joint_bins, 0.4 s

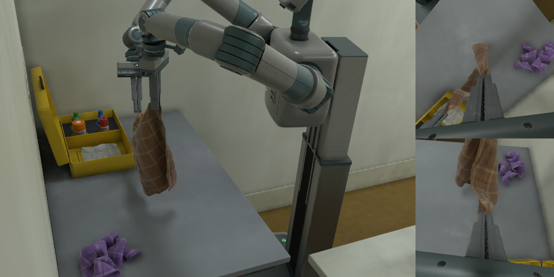R joints 129 15 -142 97 -7 34 -77, 615 17 323, -2 56 -83, 99 9 4, 2. L joints 130 38 -113 105 -60 85 38, 554 201 426, 0 0 -100, 37 93 0, 2. Torso joints 764. Base. Camera 572 1495 1045, -12 -86 -49, -99 12 4

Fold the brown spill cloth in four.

135 114 133 115 93 153 160 6 119 137 132 133 118 129 75 6 128 128 128 128
